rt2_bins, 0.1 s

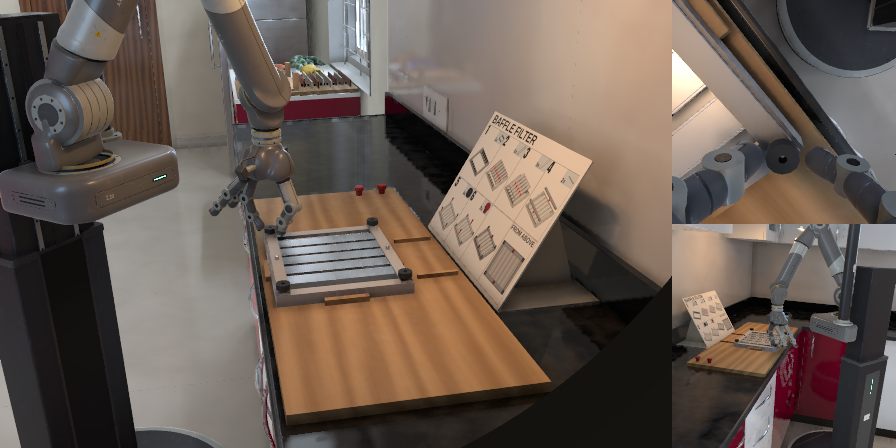R 287 273 71, -4 0 -100, -100 1 4, 31, tips 0 -28 176, 30 125 157, 0 26 178, -30 124 157. Base. Camera 1110 -828 586, -48 80 -36, 86 50 -3

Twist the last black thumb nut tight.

0 128 128 128 128 128 145 217 128 130 128 128 128 128 128 126 128 128 128 128 128 128 128
